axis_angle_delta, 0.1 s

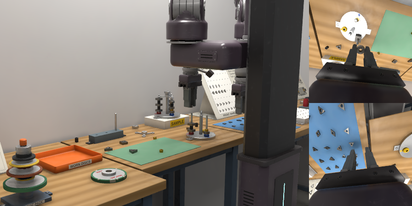R 204 -361 90, 0 0 -100, 0 100 0, 30. L 283 -98 144, 1 -1 -100, -3 100 -1, 24. Base. Camera -811 1201 446, 70 -70 -17, -71 -71 0

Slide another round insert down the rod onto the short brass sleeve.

right position: 0.0 0.0 0.0; rotation: -0.05 -0.99 -0.11 0.1
left position: -4.1 -1.9 0.8; rotation: 0.00 0.49 -0.87 1.3; gripper: 0.0
base: 0.0 0.0 0.0
